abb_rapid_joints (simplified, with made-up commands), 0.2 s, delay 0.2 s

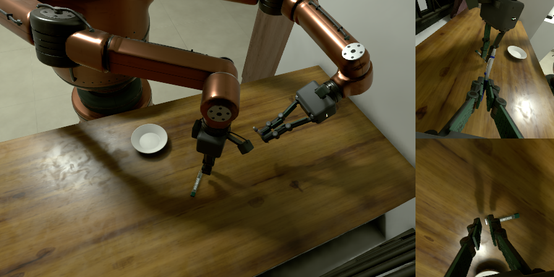R joints 117 2 -88 41 109 -85 12, 706 190 797, 0 0 -100, 76 -65 0, 18. L joints 80 77 -61 64 148 -87 -85, 700 366 858, 0 -82 -57, -100 0 0, 8. Torso joints 198. Camera 1020 -5 1447, -50 29 -82, 39 92 9
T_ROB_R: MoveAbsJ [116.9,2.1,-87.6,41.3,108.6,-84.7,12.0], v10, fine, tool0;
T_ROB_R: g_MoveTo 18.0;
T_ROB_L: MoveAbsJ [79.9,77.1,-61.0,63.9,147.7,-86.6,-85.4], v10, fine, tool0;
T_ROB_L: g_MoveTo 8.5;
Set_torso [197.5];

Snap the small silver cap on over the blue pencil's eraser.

T_ROB_R: MoveAbsJ [116.7,2.0,-87.7,41.6,108.1,-84.3,12.3], v10, fine, tool0;
T_ROB_L: g_MoveTo 0.4;
